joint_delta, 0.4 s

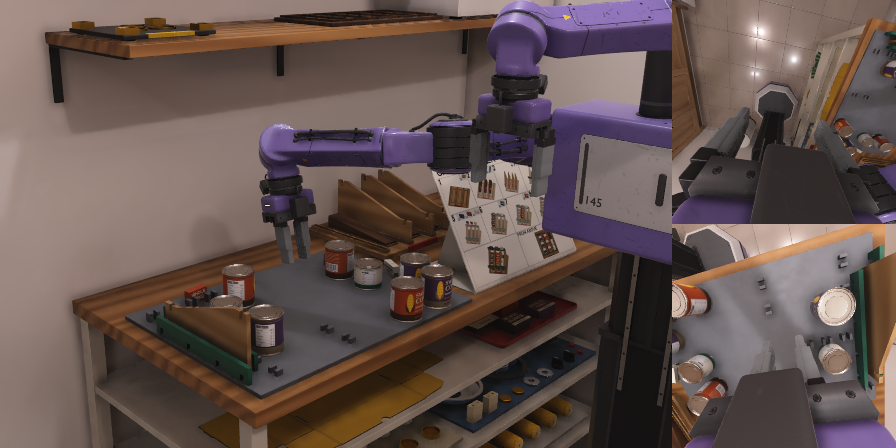R joints 97 -12 -81 83 125 -116 -119, 495 -479 1046, 0 20 -98, 100 -6 -2, 31. L joints 152 -8 38 68 21 -103 71, 490 -17 1288, 0 0 -100, 0 -100 0, 94. Torso joints 839. Base. Camera 1481 620 1599, -67 -67 -31, -71 70 1

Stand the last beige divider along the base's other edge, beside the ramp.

R482500504479514511484500 L500501500502499502499500 T501 B500500500
